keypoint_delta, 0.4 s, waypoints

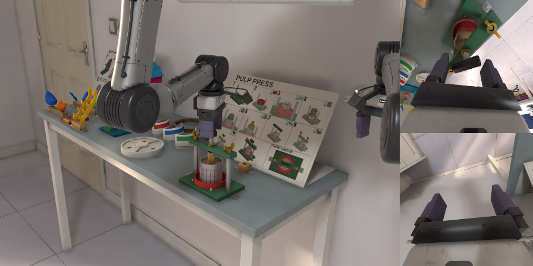R 411 301 797, 3 100 -2, -61 4 79, 94. L 33 367 1035, 1 100 0, -33 0 -94, 66. Base. Camera 549, 0 34 94, 100 0 0

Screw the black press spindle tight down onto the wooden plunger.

R501500500 L502500499544500519452501484 B500500500
